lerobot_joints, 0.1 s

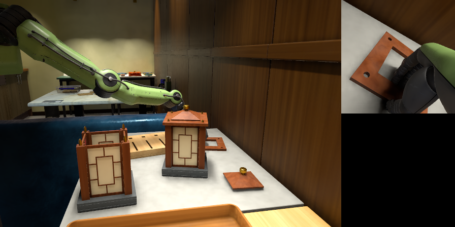R joints 39 34 33 -50 44, 568 -583 15, -2 -1 -100, 49 -87 0, 26, tips 15 25 124, 23 66 126, 6 66 125, -10 41 59. Torso joints 728. Base. Camera -341 -1053 402, 81 54 -25, 55 -83 0
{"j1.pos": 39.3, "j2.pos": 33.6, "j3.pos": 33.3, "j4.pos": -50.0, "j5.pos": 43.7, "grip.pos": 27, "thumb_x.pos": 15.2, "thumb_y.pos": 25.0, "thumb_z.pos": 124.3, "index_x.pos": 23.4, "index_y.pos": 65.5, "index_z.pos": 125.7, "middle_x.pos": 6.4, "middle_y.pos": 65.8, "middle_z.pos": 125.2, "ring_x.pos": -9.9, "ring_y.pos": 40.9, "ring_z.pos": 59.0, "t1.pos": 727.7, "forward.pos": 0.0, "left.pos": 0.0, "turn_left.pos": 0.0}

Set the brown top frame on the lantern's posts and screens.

{"j1.pos": 39.5, "j2.pos": 33.6, "j3.pos": 33.0, "j4.pos": -49.8, "j5.pos": 43.6, "grip.pos": 11, "thumb_x.pos": 17.2, "thumb_y.pos": 46.3, "thumb_z.pos": 117.7, "index_x.pos": 21.9, "index_y.pos": 53.9, "index_z.pos": 122.5, "middle_x.pos": 6.2, "middle_y.pos": 55.2, "middle_z.pos": 121.3, "ring_x.pos": -9.9, "ring_y.pos": 41.3, "ring_z.pos": 58.1, "t1.pos": 730.3, "forward.pos": 0.0, "left.pos": 0.0, "turn_left.pos": 0.0}
